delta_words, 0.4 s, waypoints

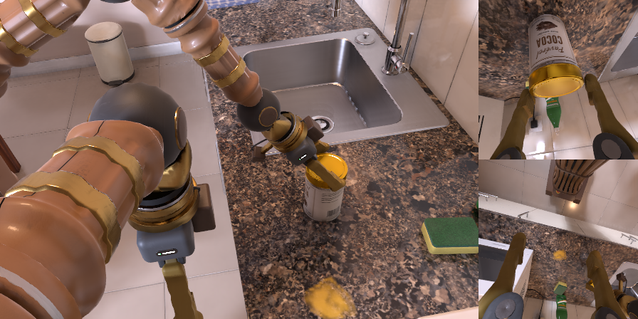R -93 407 234, 0 100 0, -15 0 99, 100. L 131 576 545, 62 78 10, -15 -1 99, 83. Camera 710, -5 71 70, 100 7 0

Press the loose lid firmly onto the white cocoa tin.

R right 1 L up 3 away 1 tipaway 0 close 10
